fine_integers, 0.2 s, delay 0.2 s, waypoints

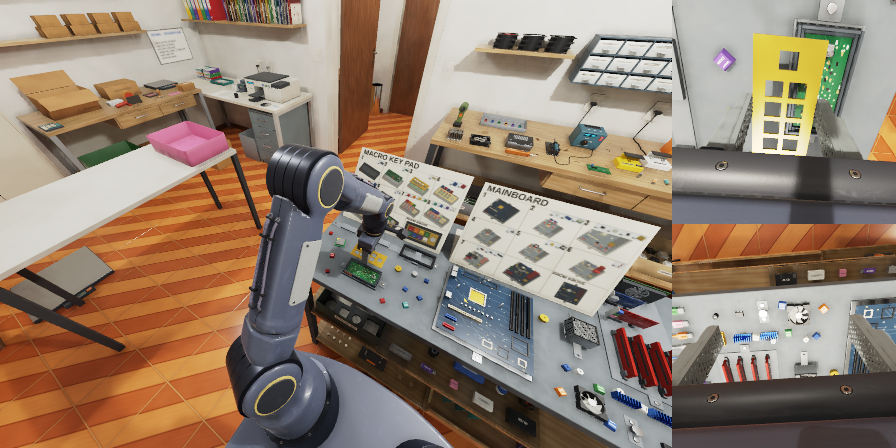R 315 -478 268, 0 0 -100, 0 100 0, 110. L 497 176 78, 1 0 -100, -100 1 -1, 53. Base. Camera 42 40 695, 60 35 -71, 50 -86 0
31536,-47806,26789,-14,-31390,-21,11000,49721,17613,7838,-22121,22271,-94,5305,0,0,0

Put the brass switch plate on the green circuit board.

31582,-47743,26750,-14,-31406,-4,11000,47259,17626,5991,-22171,22325,-50,4323,39,-26,0
